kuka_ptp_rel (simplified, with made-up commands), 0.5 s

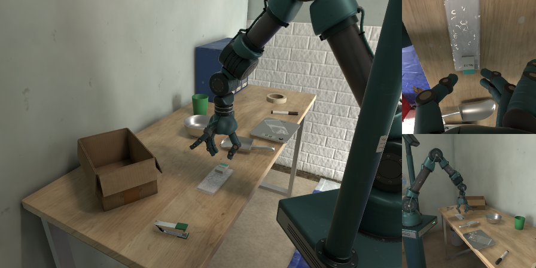R joints -38 28 120 0 31 -4, 389 292 78, 0 0 -100, 74 68 0, 42, tips 0 -31 144, 35 101 131, 12 29 147, -12 29 147, -35 101 131. Camera -432 592 580, 86 -24 -44, -26 -96 0

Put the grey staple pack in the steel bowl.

PTP_REL {A1 -0.17, A2 1.75, A3 0.28, A4 0.00, A5 -1.88, A6 -0.11}
